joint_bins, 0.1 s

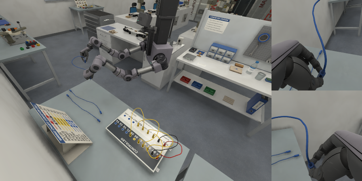R joints 69 -9 60 12 -85 27, 758 -100 266, 6 50 -86, 100 -10 1, 2, tips 15 33 125, 21 56 126, 5 45 63, -12 43 56, -28 40 51. L joints 63 -6 70 15 -97 8, 709 143 219, -8 -30 -95, -99 16 3, 1, tips 13 -35 124, 21 -57 125, 5 -45 63, -12 -43 56, -28 -40 51. Torso joints 338. Base. Camera 560 1121 936, -22 -70 -68, -97 24 6

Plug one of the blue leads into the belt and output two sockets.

129 129 127 132 130 140 0 128 128 128 128 128 128 128 128 128 128 128 128 128 128 128 133 124 124 134 126 140 0 128 128 128 128 128 128 128 128 128 128 128 128 128 128 128 128 128 128 128
